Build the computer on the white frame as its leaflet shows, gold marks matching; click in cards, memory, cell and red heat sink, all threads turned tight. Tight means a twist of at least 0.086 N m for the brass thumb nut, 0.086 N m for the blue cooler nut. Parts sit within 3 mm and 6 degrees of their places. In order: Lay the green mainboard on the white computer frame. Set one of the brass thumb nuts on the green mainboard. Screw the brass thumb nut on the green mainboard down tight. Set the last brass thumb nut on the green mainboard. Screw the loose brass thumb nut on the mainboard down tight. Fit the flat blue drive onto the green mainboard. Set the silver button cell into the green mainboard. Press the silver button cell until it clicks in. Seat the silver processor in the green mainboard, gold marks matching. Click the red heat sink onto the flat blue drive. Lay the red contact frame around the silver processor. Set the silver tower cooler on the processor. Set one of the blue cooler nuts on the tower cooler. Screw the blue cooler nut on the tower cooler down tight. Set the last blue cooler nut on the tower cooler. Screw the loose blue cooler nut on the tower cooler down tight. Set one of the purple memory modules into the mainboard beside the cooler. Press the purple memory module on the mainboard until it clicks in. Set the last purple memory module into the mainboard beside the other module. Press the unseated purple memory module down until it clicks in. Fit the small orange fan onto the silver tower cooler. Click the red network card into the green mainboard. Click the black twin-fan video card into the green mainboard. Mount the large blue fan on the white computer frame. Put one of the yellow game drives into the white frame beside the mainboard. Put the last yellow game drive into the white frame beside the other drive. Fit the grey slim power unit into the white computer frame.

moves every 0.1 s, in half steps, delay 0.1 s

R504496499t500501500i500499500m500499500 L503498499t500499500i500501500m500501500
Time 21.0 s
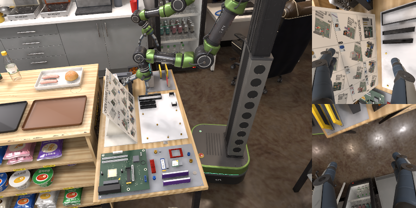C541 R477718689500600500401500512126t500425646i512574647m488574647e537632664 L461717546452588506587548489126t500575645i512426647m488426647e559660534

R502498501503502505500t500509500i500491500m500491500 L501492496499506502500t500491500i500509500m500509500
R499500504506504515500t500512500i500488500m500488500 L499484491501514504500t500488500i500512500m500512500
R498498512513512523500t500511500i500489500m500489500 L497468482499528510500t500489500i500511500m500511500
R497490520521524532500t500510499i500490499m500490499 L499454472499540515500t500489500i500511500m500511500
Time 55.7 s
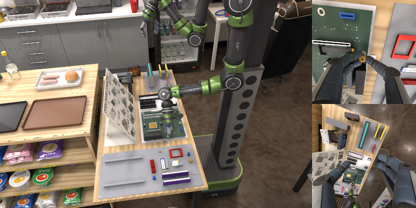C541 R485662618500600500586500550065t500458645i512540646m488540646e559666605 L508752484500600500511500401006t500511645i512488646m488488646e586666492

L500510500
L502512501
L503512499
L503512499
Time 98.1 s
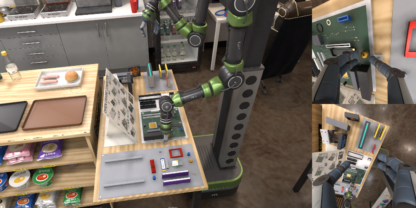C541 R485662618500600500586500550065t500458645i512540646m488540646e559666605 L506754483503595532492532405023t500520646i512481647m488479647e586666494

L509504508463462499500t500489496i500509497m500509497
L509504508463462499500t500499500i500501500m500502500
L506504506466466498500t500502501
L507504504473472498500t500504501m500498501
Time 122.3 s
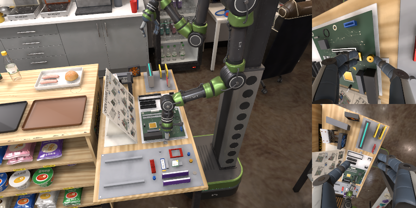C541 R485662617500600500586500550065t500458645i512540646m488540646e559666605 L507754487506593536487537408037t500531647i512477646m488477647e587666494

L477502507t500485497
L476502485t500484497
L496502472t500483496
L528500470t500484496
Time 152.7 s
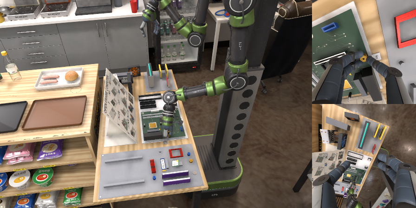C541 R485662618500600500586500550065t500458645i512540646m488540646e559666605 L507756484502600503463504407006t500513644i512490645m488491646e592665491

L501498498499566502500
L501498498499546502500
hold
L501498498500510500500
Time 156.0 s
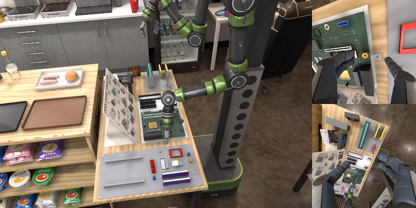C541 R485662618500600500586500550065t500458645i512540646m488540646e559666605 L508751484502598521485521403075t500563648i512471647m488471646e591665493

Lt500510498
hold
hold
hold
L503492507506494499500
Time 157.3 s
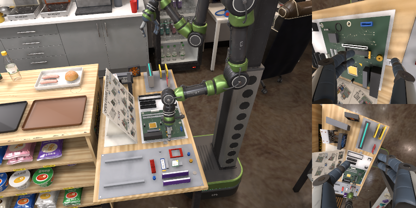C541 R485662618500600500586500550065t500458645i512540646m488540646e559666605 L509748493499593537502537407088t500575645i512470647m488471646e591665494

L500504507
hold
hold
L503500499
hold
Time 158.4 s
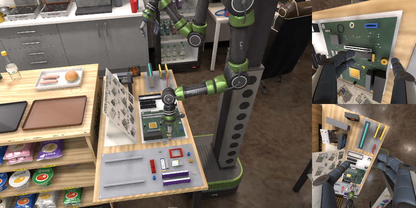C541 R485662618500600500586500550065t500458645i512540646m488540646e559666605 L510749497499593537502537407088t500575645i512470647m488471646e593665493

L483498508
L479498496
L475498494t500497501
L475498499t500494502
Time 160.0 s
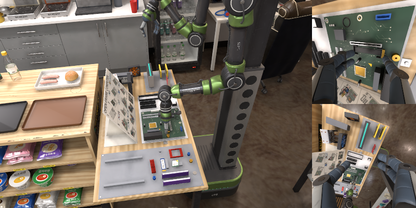C541 R485662618500600500586500550065t500458645i512540646m488540646e559666605 L505749501499593537503537407068t500555651i512470647m488471646e587666492

L502478504
L503472499
L506474487
L508482475
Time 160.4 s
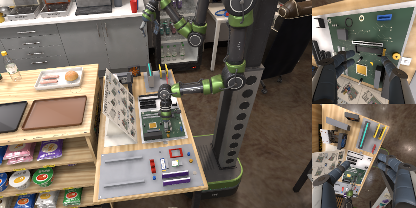C541 R485662618500600500586500550065t500458645i512540646m488540646e559666605 L505746501499593537503537407064t500551652i512470647m488471646e588665492

L514492466
L516500466
L514502473
hold
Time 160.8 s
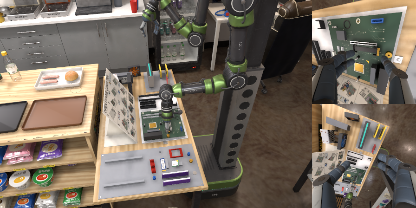C541 R485662618500600500586500550065t500458645i512540646m488540646e559666605 L506744497499593538503538407064t500551652i512470647m488471646e590665493

hold
hold
hold
Lt500508494i500474501m500473500
Lt500517494i500467501m500465502
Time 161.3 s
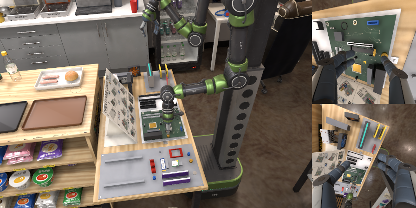C541 R485662618500600500586500550065t500458645i512540646m488540646e559666605 L507745495499593538503538407064t500551652i512470647m488471646e591665493

Lt500523494i500462499m500460499
Lt500517497m500476498
hold
Li500495499
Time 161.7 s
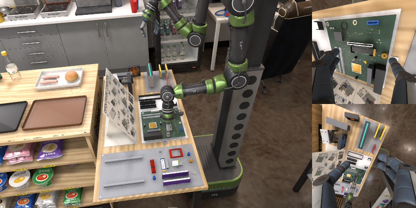C541 R485662618500600500586500550065t500458645i512540646m488540646e559666605 L507745495499593538503538407125t500573646i512431648m488430647e591665493

hold
Li500498500m500499500
hold
L506504499
L509512496
L510522495
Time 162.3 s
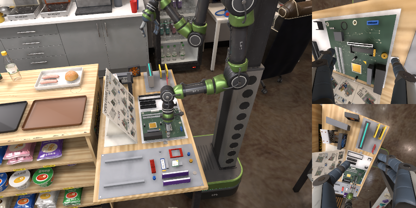C541 R485662618500600500586500550065t500458645i512540646m488540646e559666605 L507745495499593538503538407126t500575645i512426647m488426646e591665493

L508526495
L504522498
hold
hold
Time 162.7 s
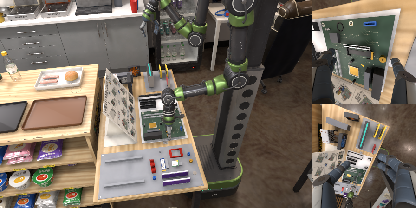C541 R485662618500600500586500550065t500458645i512540646m488540646e559666605 L508749494499593538503538407126t500575645i512426647m488426646e591665493

hold
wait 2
L516500519
L525500536
L515498537
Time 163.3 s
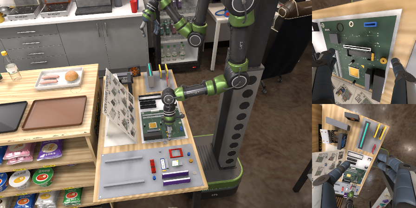C541 R485662618500600500586500550065t500458645i512540646m488540646e559666605 L510749496499593538503538407126t500575645i512426647m488426646e591665493

L494498525
L483498508
L479500499
L479498496t500498501
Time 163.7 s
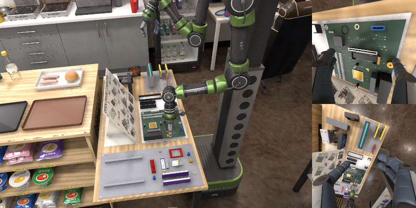C541 R485662618500600500586500550065t500458645i512540646m488540646e559666605 L510749499499593537503537407126t500578644i512426647m488426646e592665492

L478498498502502501500t500496502
hold
L489498503t500493504
Lt500492504
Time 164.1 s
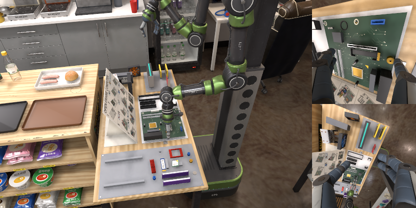C541 R485662618500600500586500550065t500458645i512540646m488540646e559666605 L507749499499593537504537407126t500580643i512426647m488426646e589665492

Lt500491504
Lt500490504
Lt500489505
L497500505t500488505
L494500510t500488505
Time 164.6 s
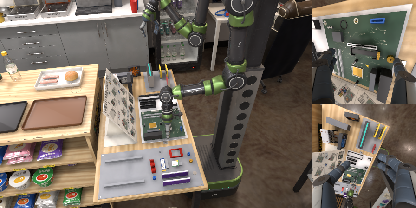C541 R485662617500600500586500550065t500458645i512540646m488540646e559666605 L507749499499593537503537407126t500579644i512426647m488426646e589665492

L489498514t500487505
L490498517
L489500507t500485505
L486500489t500485505
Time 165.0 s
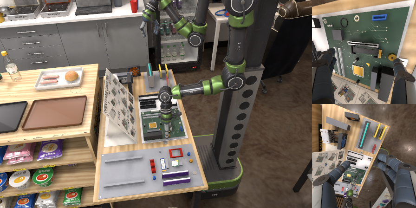C541 R485662617500600500586500550065t500458645i512540646m488540646e559666605 L505749499499593537503537407126t500579644i512426647m488426646e587665492

L500500474
L526500465
L542498470t500502500
Lt500506498
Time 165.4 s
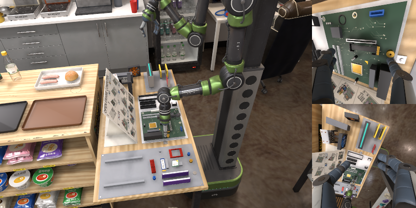C541 R485662618500600500586500550065t500458645i512540646m488540646e559666605 L504749497499593538502538407122t500564649i512426647m488426646e587666493

Lt500506498
L507500497t500506498
Lt500505498
hold
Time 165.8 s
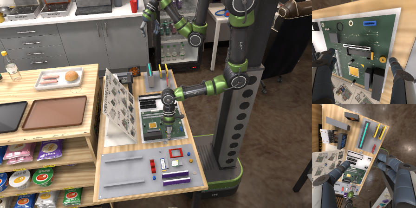C541 R485662618500600500586500550065t500458645i512540646m488540646e559666605 L508749494499592538502538408126t500572647i512426647m488426646e591665493

hold
hold
hold
L518498520
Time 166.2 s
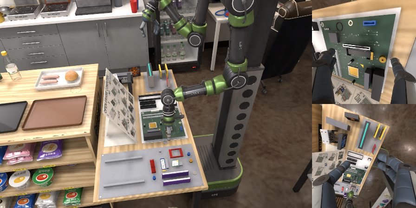C541 R485662618500600500586500550065t500458645i512540646m488540646e559666605 L508749494499593538503538408126t500575645i512426647m488426646e591665493

L526498537
L516498538
L493498526
L482498510
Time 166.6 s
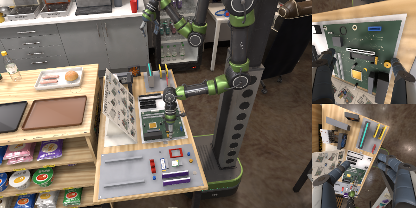C541 R485662618500600500586500550065t500458645i512540646m488540646e559666605 L511749499499593538503538407126t500575645i512426647m488426646e593665492

L478498501
L477498500
L476498501t500496502
L478498505t500494503
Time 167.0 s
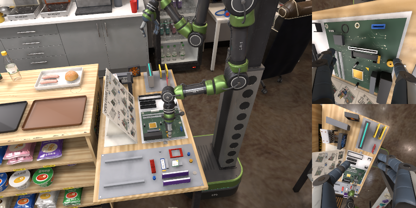C541 R485662618500600500586500550065t500458645i512540646m488540646e559666605 L509749499500593537504537407126t500580643i512426647m488426646e591665492

L478498510t500492504
L475498510t500490505
L472498507t500488506
L480498490t500486506
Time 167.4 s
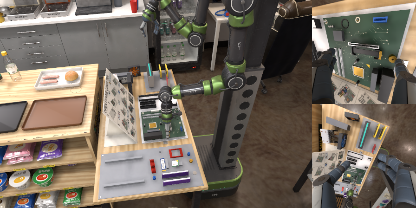C541 R485662617500600500586500550065t500458645i512540646m488540646e559666605 L505749500499593537504537407126t500582642i512426647m488426646e588665492

L493500472t500487505
L524498465t500496501
L550498472t500504498
L559498499t500506498
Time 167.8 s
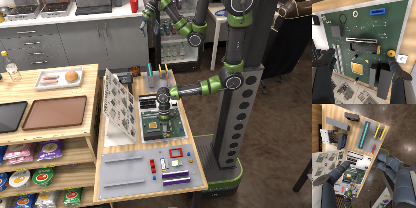C541 R485662618500600500586500550065t500458645i512540646m488540646e559666605 L503749497499593538503538408126t500568648i512426647m488426646e586666493

L548500525t500505498
L518500532
L492500525
L479500511
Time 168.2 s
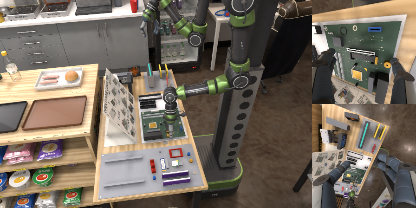C541 R485662618500600500586500550065t500458645i512540646m488540646e559666605 L511749499499593538503538407126t500575646i512426647m488426646e593665493

L478500501
L475498499
L474498500
L474498505t500496502
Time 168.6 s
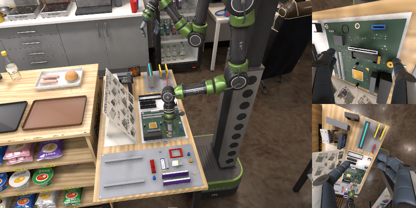C541 R485662618500600500586500550065t500458645i512540646m488540646e559666605 L509749499500593537505537407126t500578644i512426647m488426646e591665492

L473496509t500494503
L469496509t500492504
L467496508t500489505
L477500491t500487506
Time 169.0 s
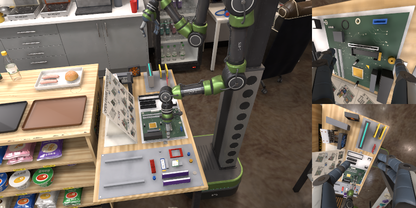C541 R485662617500600500586500550065t500458645i512540646m488540646e559666605 L506749500499593537505537407126t500583642i512426647m488426646e588665492

L495500474t500488505
L525500464t500496501
L550498472t500503499
L557498500t500505498
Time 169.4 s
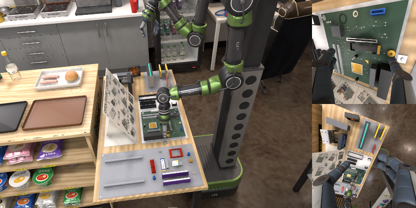C541 R485662618500600500586500550065t500458645i512540646m488540646e559666605 L503749497499593538503538408126t500570648i512426647m488426646e586666493

L548498525
L518500532t500502499
L492500525
L479500511
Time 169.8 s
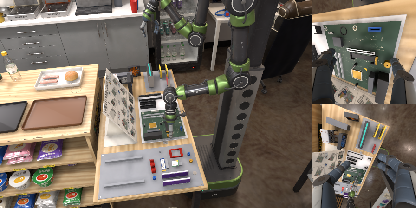C541 R485662618500600500586500550065t500458645i512540646m488540646e559666605 L511749498499593538503538407126t500574646i512426647m488426646e593665493

L478498501
L477498500
L474498500
Lt500498501
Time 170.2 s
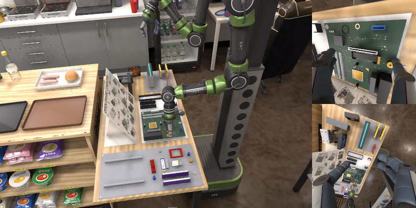C541 R485662618500600500586500550065t500458645i512540646m488540646e559666605 L510749500500593538505537407126t500577645i512426647m488426646e591665492

hold
Lt500497501
hold
Lt500496502
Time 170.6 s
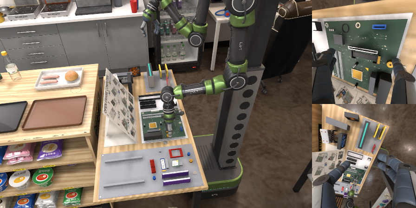C541 R486662618500600500586500550065t500458645i512540646m488540646e559666605 L509749499500593537507537407126t500577645i512426647m488426646e590665492

L480496502
Lt500495502
L477496503
L475496503t500494502
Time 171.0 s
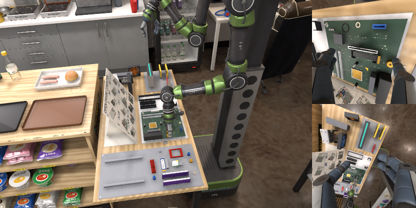C541 R486662618500600500586500550065t500458645i512540646m488540646e559666605 L509749499500593537507537407126t500577645i512426647m488426646e589665492

L472496504
L470496503t500493503
L470496503
Lt500491504
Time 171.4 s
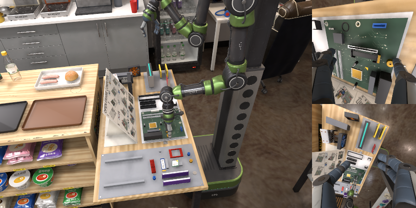C541 R486662618500600500586500550065t500458645i512540646m488540646e559666605 L508750499501593537508537407126t500578644i512426647m488426646e588665492

L475496506t500490504
Lt500487505
Lt500486506
Lt500488505
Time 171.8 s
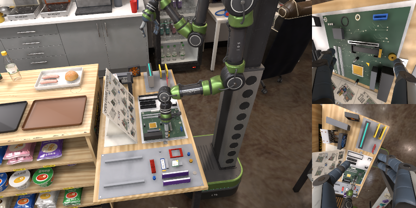C541 R485662617500600500586500550065t500458645i512540646m488540646e559666605 L504749499499593537504537407126t500578644i512426647m488426646e587666492

L505498503t500493503i500505500m500504500
L498498499t500497501i500512500m500512500
L493496493t500498501m500512500
L493490484i500510500m500511500
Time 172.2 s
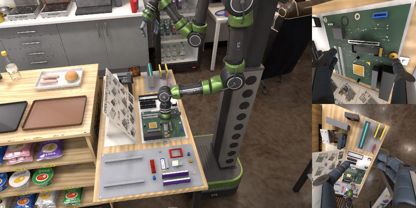C541 R485662618500600500586500550065t500458645i512540646m488540646e559666605 L504749499499593537502537407126t500577645i512432647m488431647e587666492

L499484476i500510500m500511500
L503486476497498501500i500511500m500511500
L504492482494496499500i500510500m500511500
L506498487491496499500i500510500m500511500
